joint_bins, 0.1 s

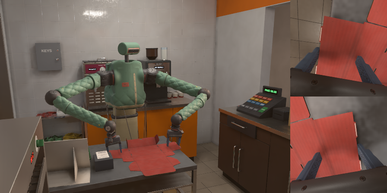R joints 77 56 -106 112 75 -61 62, 657 -260 19, 0 13 -99, -4 -99 -13, 82. L joints 64 51 -89 109 71 -71 57, 678 206 17, -1 -13 -99, -4 -99 13, 82. Torso joints 844. Base. Camera 2336 -550 775, -93 30 -19, 31 95 -2

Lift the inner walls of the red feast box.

129 128 129 129 128 127 129 186 129 128 129 129 129 126 129 186 128 128 128 128
